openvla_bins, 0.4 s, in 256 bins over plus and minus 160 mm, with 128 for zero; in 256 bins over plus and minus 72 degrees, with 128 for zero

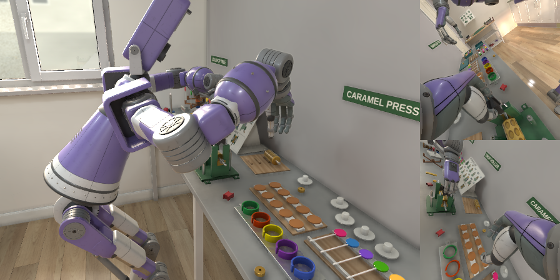R 185 -26 853, -1 94 35, 48 -30 82, 38, tips 15 20 124, 21 73 125, 4 73 126, -13 74 122. L 39 -21 1193, -1 94 35, -36 -33 87, 20, tips 15 -27 124, 21 -61 126, 5 -62 125, -13 -55 122. Base. Camera 592, 1 -94 -35

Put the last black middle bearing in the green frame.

128 128 128 128 128 128 102 128 128 128 128 128 128 128 128 128 128 128 128 128 135 130 128 127 127 13 128 128 128 128 128 128 128 128 128 128 128 128 128 128 128
